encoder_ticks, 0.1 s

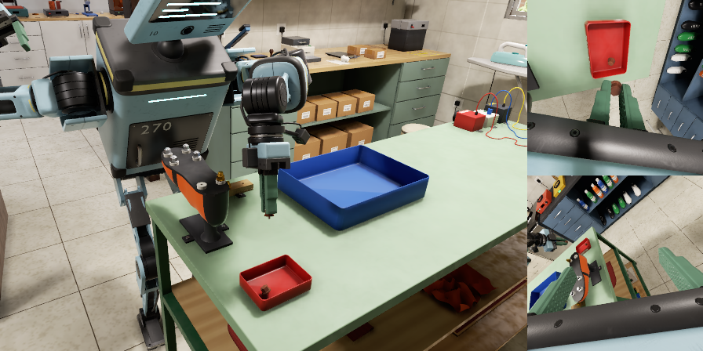R joints 150 114 -28 137 -53 100 59, 202 -403 1181, 86 8 -51, -16 -90 -40, 110. L joints 139 0 -102 51 -81 71 129, 696 -24 966, 37 -14 -92, 90 -18 39, 13. Torso joints 322. Base. Camera 1220 -382 1354, -75 49 -45, 53 85 4
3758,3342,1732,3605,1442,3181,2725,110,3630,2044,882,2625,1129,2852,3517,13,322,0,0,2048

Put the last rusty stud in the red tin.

3758,3341,1732,3605,1442,3182,2725,110,3591,2079,859,2663,1070,2745,3534,0,322,0,0,2048
